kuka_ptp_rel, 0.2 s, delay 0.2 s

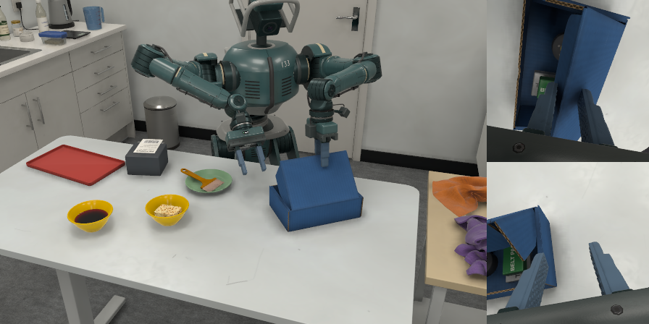R joints 128 42 -133 124 -129 53 96, 522 -174 142, 73 6 -68, 4 -100 -4, 48. L joints 105 9 -98 66 -83 86 149, 568 20 162, 17 -1 -98, 98 4 17, 25. Torso joints 322. Base. Camera 1720 -516 811, -86 22 -46, 26 97 -2

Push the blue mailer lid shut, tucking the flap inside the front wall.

R: PTP_REL {A1 -0.53, A2 0.89, A3 0.55, A4 0.11, A5 -0.18, A6 0.25, A7 -0.73}
R: GRIP(52.1)
L: PTP_REL {A1 -0.04, A2 0.28, A3 -0.17, A4 0.92, A5 -0.55, A6 -0.50, A7 0.73}
L: GRIP(33.9)
SET_torso({t1 1.3})
